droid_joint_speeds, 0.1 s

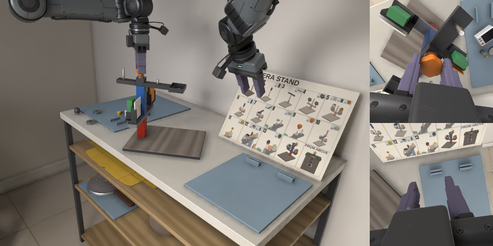R joints -11 65 -43 119 -2 -47 73, 350 -311 277, 53 0 -85, 0 -100 0, 43. L joints -23 -4 -14 116 -63 -100 -133, 237 82 278, 0 0 -100, 46 89 0, 34. Torso joints 761. Base. Camera -359 -756 511, 65 65 -39, 72 -69 4

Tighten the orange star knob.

[0.00, 0.00, 0.00, 0.00, 0.00, 0.00, 0.00, 0.55, 0.00, -0.11, 0.09, -0.03, -0.25, -0.04, -0.77, 0.47, 0.000, 0.000, 0.000, 0.00]
